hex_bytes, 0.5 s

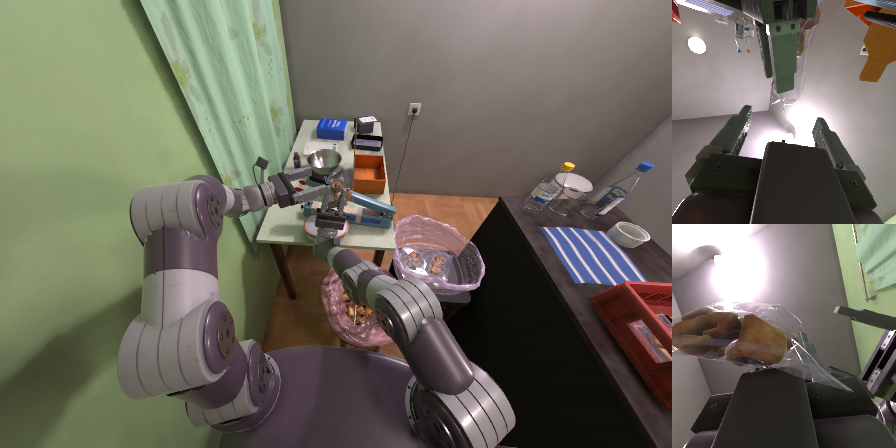R 0 452 542, 20 -91 36, -98 -22 -2, 39. L -63 402 530, 88 4 47, -47 1 88, 88. Base. Head 5 48. Camera 1500, 0 74 67, 100 0 0

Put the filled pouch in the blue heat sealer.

8008008008008008009928297F2A188008008000FD800800800800800
